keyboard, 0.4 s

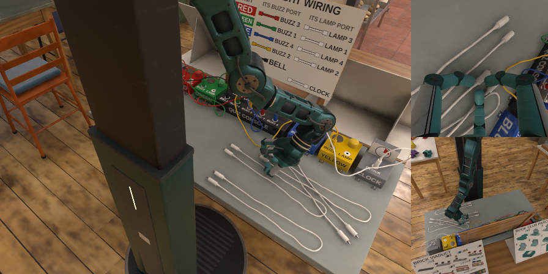R 214 773 670, -37 84 41, 35 -28 89, 20, tips 0 -18 137, 16 9 137, -16 9 136. Base. Camera 781, 0 70 71, 100 -1 0

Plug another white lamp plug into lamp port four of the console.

> f2 x14 thumb 0 5 0 index -5 -3 -1 middle 4 -3 0
